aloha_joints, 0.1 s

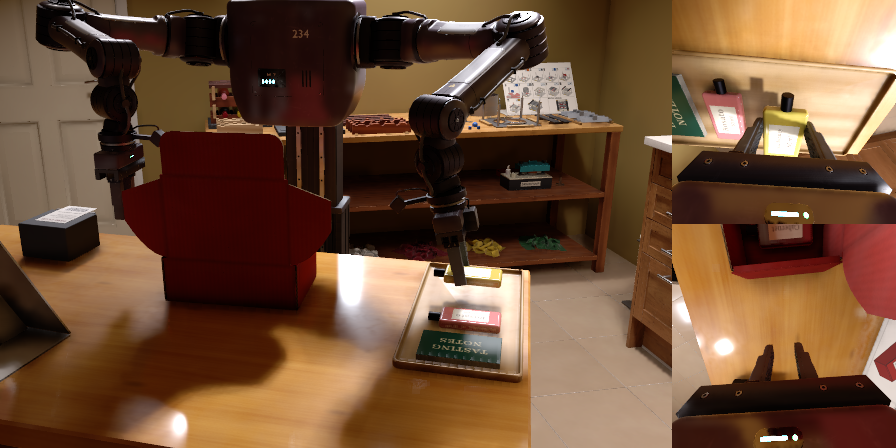R joints 104 51 -109 107 -79 6 53, 463 -234 1050, 0 0 -100, 100 3 0, 29. L joints 100 63 -122 100 -74 -11 34, 446 406 968, 1 23 -97, -100 5 0, 57. Torso joints 842. Base. Camera 1645 437 1445, -93 -20 -31, -21 98 0
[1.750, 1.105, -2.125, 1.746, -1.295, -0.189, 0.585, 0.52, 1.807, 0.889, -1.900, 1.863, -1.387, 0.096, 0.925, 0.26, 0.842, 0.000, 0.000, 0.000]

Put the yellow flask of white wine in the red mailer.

[1.753, 1.097, -2.122, 1.742, -1.307, -0.187, 0.590, 0.47, 1.806, 0.887, -1.900, 1.860, -1.386, 0.097, 0.924, 0.26, 0.842, 0.000, 0.000, 0.000]
